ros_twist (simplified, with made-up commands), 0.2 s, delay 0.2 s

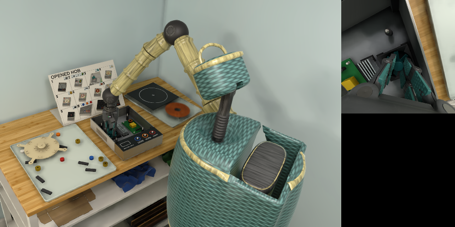R 731 -258 47, 0 0 -100, 87 50 0, 22. Base. Camera -215 926 1233, 37 -74 -57, -86 -50 10

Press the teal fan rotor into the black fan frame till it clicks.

twist: {linear: {x: 0.000, y: 0.000, z: 0.000}, angular: {x: 0.00, y: 0.00, z: 0.00}}
gripper: {position: 0.037}
cmd_vel: {linear: {x: 0.000, y: 0.000}, angular: {z: 0.00}}
